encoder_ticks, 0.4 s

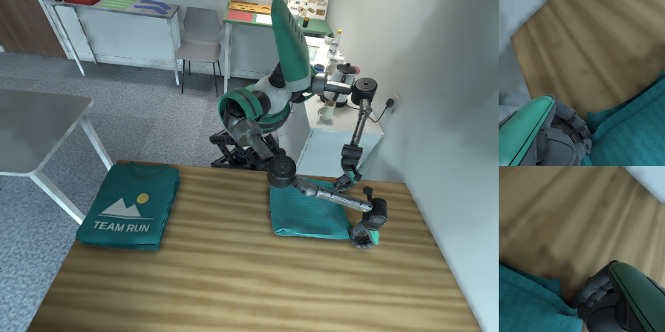R joints 94 17 -75 43 78 -79 -13, 675 -145 16, -31 -25 -92, 73 56 -40, 0, tips 11 49 120, 21 50 124, 4 55 125, -12 53 121, -28 55 109. L joints 116 21 -110 95 86 -80 117, 515 14 20, -26 -25 -93, -68 -63 37, 0, tips 17 -44 122, 20 -58 126, 4 -56 125, -13 -56 122, -28 -57 110. Torso joints 164. Base. Camera 574 -746 829, -39 52 -76, 71 69 10
3116,2240,1195,2539,2931,1154,1900,0,11,49,120,21,50,124,4,55,125,-12,53,121,-28,55,109,3365,2281,797,3126,3030,1135,3378,0,17,-44,122,20,-58,126,4,-56,125,-13,-56,122,-28,-57,110,164,0,0,2048

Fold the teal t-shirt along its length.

3109,2246,1206,2549,2930,1184,1900,24,16,29,125,21,67,125,4,65,125,-12,62,122,-27,64,109,3371,2274,786,3125,3009,1129,3386,24,14,-26,125,21,-64,126,4,-63,126,-12,-62,122,-28,-65,110,164,0,0,2048
